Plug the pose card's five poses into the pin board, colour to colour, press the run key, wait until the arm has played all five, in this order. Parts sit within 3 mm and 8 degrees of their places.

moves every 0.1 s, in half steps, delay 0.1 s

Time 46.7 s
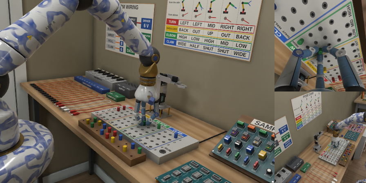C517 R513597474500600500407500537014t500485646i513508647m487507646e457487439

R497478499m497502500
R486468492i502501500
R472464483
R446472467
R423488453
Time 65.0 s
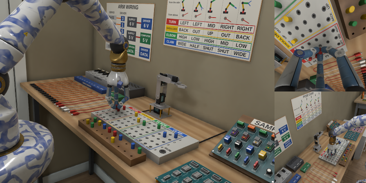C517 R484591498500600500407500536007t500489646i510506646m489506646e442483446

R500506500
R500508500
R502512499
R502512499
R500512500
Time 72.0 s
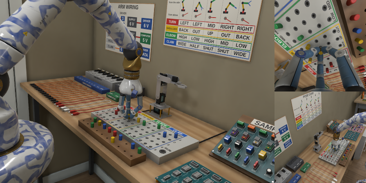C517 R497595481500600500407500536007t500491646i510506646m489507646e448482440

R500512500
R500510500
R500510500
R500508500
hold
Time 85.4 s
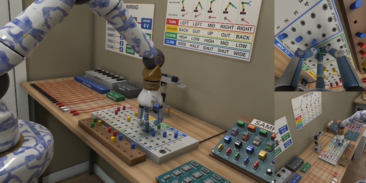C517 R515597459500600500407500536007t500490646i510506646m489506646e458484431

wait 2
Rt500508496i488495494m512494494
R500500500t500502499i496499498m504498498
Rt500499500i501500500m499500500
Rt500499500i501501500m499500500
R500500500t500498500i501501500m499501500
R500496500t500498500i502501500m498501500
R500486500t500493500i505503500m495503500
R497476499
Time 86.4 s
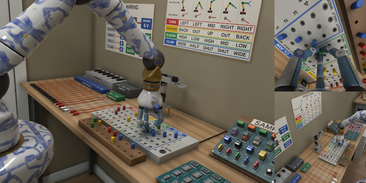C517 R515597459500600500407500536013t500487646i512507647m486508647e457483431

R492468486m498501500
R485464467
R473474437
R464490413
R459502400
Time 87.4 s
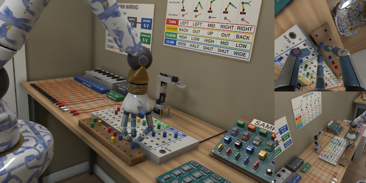C517 R502593431500600500407500536022t500481646i516509647m483509647e448471415

hold
R500500500
R500500500t500502500i497499500m503499500
R500512500t500505500i496497500m504498500
R500524500i496497500m504498500
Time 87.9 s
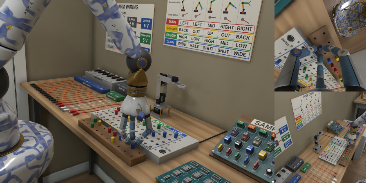C517 R502594430500600500407500536018t500483646i515509647m485509647e449472416

R499522498t500505500i495497500m504497500
R499512498t500505500i495498500m504497500
Ri495498500m505497500
R500502500t500501499i497498498m503498498
Rt500506496i491495494m509495494
R500500500t500511494i485492490m515492490
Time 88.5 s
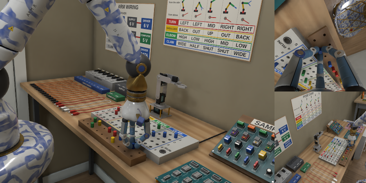C517 R502598430500600500407500536009t500488647i511506647m488506647e451473417

R500488500t500512493i484491489m517491489
R500470500t500512494i484491490m516491490e481488501
R500452500
R501444504
R514452520
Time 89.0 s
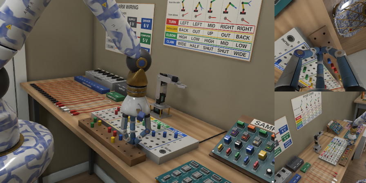C517 R502589430500600500407500536007t500489646i510505646m489506646e446469415

R529468542
R545490566
R554506578
R545528564
R526540539
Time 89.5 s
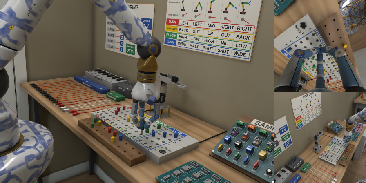C517 R512586444500600500407500536007t500489646i510505646m489506646e452476423

R511530517
hold
hold
hold
hold
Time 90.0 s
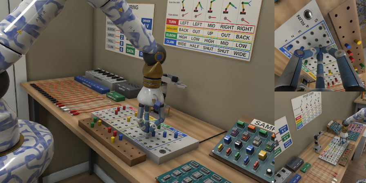C517 R514591448500600500407500536007t500489646i510505646m489506646e455478424

hold
R500502500i485492491
R501504502
R501508502
R498510501
R497510499
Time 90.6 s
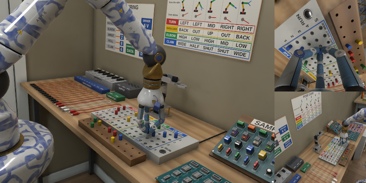C517 R514593448500600500407500536007t500489646i510505646m489506646e456479425

R500510500
R502512499
R500512500
R500512500
R500510500
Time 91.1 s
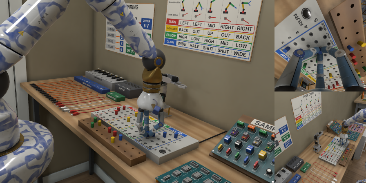C517 R514596448500600500407500536007t500489646i510505646m489506646e457480425

R500510500
R500508500
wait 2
R500502500t500508496i489495494m512494494
R500500500t500502499i497498498m504498498
Rt500499500i501500500m499500500
Rt500499500i501500500m499500500
R500500500t500498500i501501500m498501500
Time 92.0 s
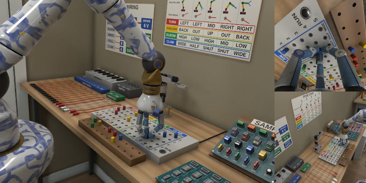C517 R514597448500600500407500536011t500487646i512506646m487507646e458481426

R500498500t500498500i502501500m498501500
R500488500t500495500i504503500m496503500
R497476499t500495500i504503500m497502500
R485466495
R465464488m499501500
R438476479
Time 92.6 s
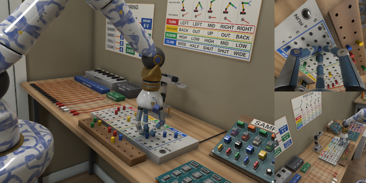C517 R511591447500600500407500536021t500482646i516509646m484509646e453476423

R414492472e443460481
R401502468e441462480
R404508469
R425516474
R450520483
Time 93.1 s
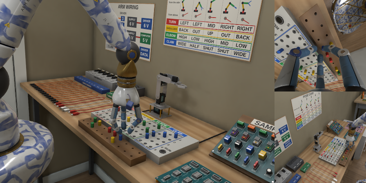C517 R488592439501600500407501536021t500482646i516509646m484509646e440467418

R476514492
hold
hold
hold
R502514499t500504500i496498500m504498500
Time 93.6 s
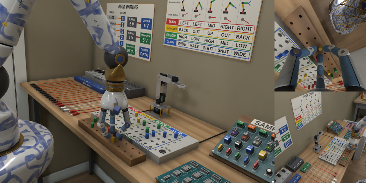C517 R485593439500600500407500536021t500482646i516509646m484509646e439467418

R502526499
R502522499i496498500m504498500
R500512500t500504501i496498500m504497500
Ri496498500m504497500
Rt500504500i496498500m504497500
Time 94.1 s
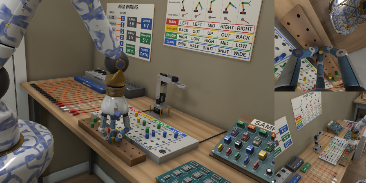C517 R485598438500600500407500536011t500487647i512507647m488507647e442469420

Rt500503500i500500499m500500499
R499498498t500505497i493496496m507496496
R500488500t500510495i487493492m513493492
R500472500t500513492i483490489m518490489
R500452500
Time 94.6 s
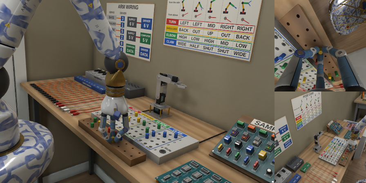C517 R485596438500600500407500536008t500489646i511506646m489506646e440468418

R499442503t500511494i484491490
R505452519
R513470538
R519486559
R522496573
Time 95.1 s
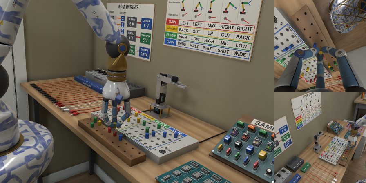C517 R487585444500600500407500536007t500490646i510506646m490506646e436466417

R523500579
R523502581
R523504581
R522510577e519530548
R518526557
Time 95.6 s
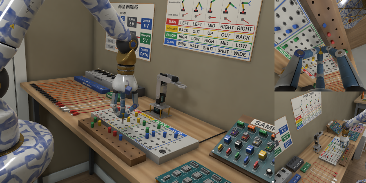C517 R493585464500600499407500536007t500490646i510506646m490506646e442473429

R511538534
R505528513
R501510502
hold
R500500500i483492490m517492489
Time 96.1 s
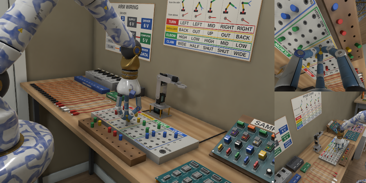C517 R496591471500600500407500536007t500490646i510506646m490506646e445477434

hold
R501502502
R501504502
R501508502
R500510500
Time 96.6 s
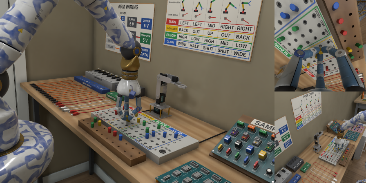C517 R496592471500600500407500536007t500490646i510506646m490506646e446477434

R499510498
R499510498
R500512500
R500512500
R500512500
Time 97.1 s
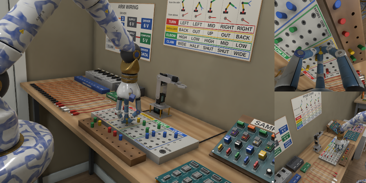C517 R496596471500600500407500536007t500490646i510506646m490506646e447478435

R500510500
R500510500
R500508500
hold
hold
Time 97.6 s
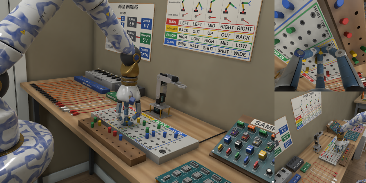C517 R496597471500600500407500536008t500489646i511506646m489506646e448479436

Rt500508496i488495493m512495493
R500500500t500502499i496498498m504498498
Rt500499500i501500500m499500500
R500500500t500499500i501500500m499500500
Rt500498500i501501500m499501500
R500496500t500498500i502501500m498501500
R500486500t500494500i504503500m496503500
R497476499i504503500
R487468488i503502500
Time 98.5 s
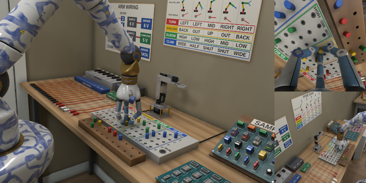C517 R496595471500600500407500536018t500483646i515509646m485509646e447478435

R472466472
R452478450t500499500
R436498435
R443514443
R461520461
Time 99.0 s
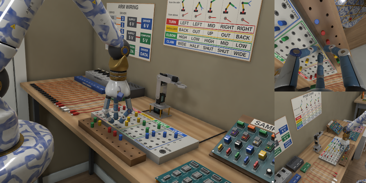C517 R483592459501600500407500536022t500481646i516510646m484509646e438470426

R482516481
hold
R499500498
hold
R500502500t500502500i498499500m502499500
R500512500t500504500i496498500m504498500
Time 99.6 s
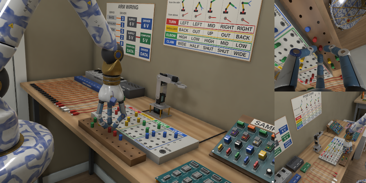C517 R481594457500600500407500536021t500481646i516509646m484509646e438469425

R500524500
R499522498t500504500i496498500m504497500
R499512498t500504500i496498500m504497500
Rt500504500i496497500m504497500
Rt500504500i496497500m501500500
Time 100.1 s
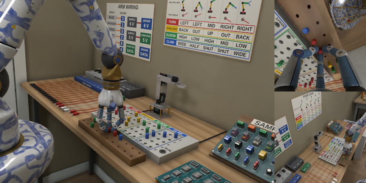C517 R481598457500600500407500536010t500487647i511507647m489506647e440471427

Rt500502499i496497498m505497498
Rt500507496i490494493m511494493
R500488500t500508495i489493492m513492492
R500472500i489494493
R500452500i490495494m511494494
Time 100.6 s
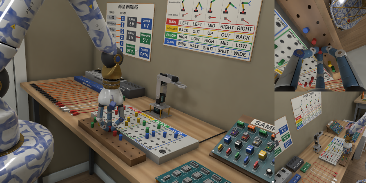C517 R481595457500600500407500536008t500488646i510506646m490505646e439470426

R501442504
R501452523t500508496i489494494m512494493
R502470549t500509495i487493493m513492492
R502486577t500508496i489494494m511493493e500516539
R502496594i490495494m510494494
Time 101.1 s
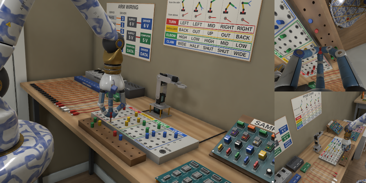C517 R481585468500600500407500536007t500488646i510506646m490505646e435468426

R502504603
R505512599i489494494m511494493
R501526575t500509495i487493493m513493492
R500538545t500511495i486492492m515492491
R501530519t500511494i485492491m515491491
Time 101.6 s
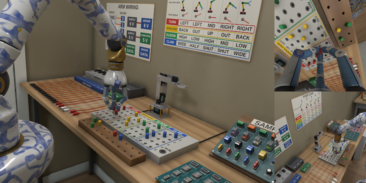C517 R482590487500600499407500536007t500488646i510506646m490506646e439477440

hold
Rt500507496i490495494m510494494
hold
hold
R498502501
R498504501
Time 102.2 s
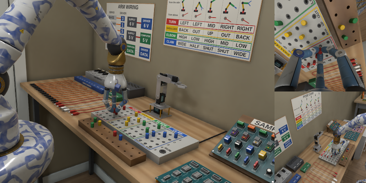C517 R482591488500600500407500536008t500488646i510506646m490506646e440478440

R498506501
R500510500
R500512500
R500512500
R500510500
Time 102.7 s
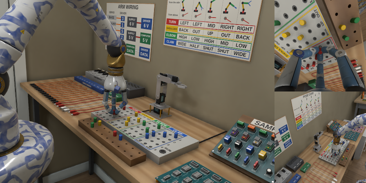C517 R482594488500600500407500536008t500488646i510506646m490506646e441479441

R500510500
R500512500
R500512500
R500510500
R500508500
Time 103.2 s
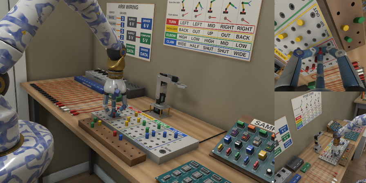C517 R482597488500600500407500536008t500488646i510506646m490506646e442480443

hold
Rt500508496i489494494m511493493
Rt500509495i488493493m513492492
Rt500510495i487493492
Rt500505498i493496497m507496497
R500500500t500499500i500501500m500500501
R500498500i501501500m499501500
Rt500498500i501501500m499501500
Rt500498500i502501500m498501499
